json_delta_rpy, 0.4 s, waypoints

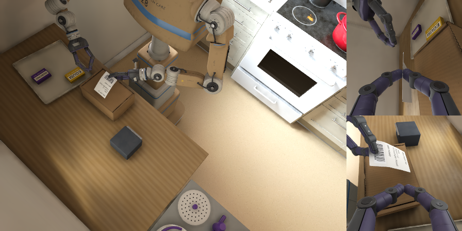R 412 -119 205, 21 70 -69, 97 -25 4, 0, tips 0 -7 146, 0 6 146. L 362 -13 192, 62 -73 -29, -43 0 -90, 0, tips 0 4 145, 0 -8 146. Base. Camera 828 541 1286, -42 -16 -89, -63 76 16

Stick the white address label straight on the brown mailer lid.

{"right": {"position": {"x": 12.3, "y": 68.8, "z": -47.0}, "rotation": {"roll": -3.4, "pitch": 1.6, "yaw": -0.9}, "thumb": {"thumb_x": 0.0, "thumb_y": 2.3, "thumb_z": -1.0}, "index": {"index_x": 0.0, "index_y": -3.7, "index_z": -1.6}}, "left": {"position": {"x": -5.2, "y": -1.0, "z": -45.2}, "rotation": {"roll": -0.3, "pitch": 1.6, "yaw": 1.7}, "thumb": {"thumb_x": 0.0, "thumb_y": -9.7, "thumb_z": -4.3}, "index": {"index_x": 0.0, "index_y": 14.1, "index_z": -7.3}}, "base": {"forward": 0.1, "left": 0.0, "turn_left": 0.0}}
